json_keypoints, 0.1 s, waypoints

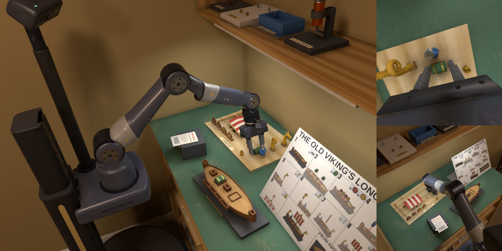R 652 -98 29, 2 -26 -97, -100 -8 0, 47. Base. Camera 97 -1007 891, 23 80 -56, 93 -35 -12
{"arm": {"points": [649.4, -67.3, 145.3, 685.1, -95.4, 29.3, 618.1, -100.5, 29.4]}, "base": [0.0, 0.0, 0.000]}

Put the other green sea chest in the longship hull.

{"arm": {"points": [650.3, -66.0, 145.7, 682.4, -95.0, 29.6, 621.3, -99.7, 30.1]}, "base": [-0.1, 0.1, 0.000]}
